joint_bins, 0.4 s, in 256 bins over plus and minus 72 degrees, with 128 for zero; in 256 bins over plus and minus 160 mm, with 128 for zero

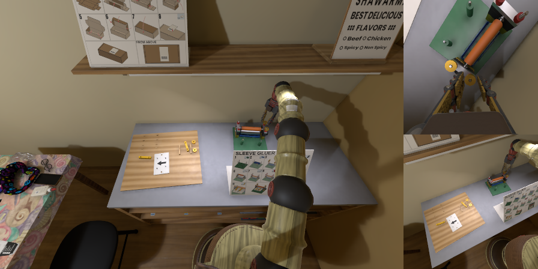R joints 5 67 5 35 0 73 -144, 875 -78 136, 1 0 -100, 66 75 0, 36. Torso joints 268. Base. Camera 57 207 932, 60 14 -79, 22 -98 0

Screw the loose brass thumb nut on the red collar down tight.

128 129 128 127 128 129 105 70 128 128 128 128
